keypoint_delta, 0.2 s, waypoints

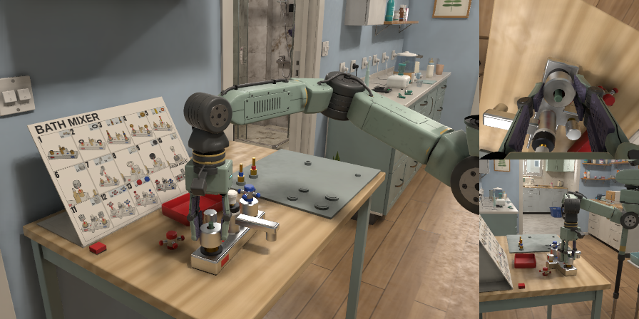R -58 412 719, 0 100 0, -98 0 20, 45. Base. Camera 495, 0 34 94, 100 0 0

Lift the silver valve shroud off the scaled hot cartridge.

R500462499491501503509501499
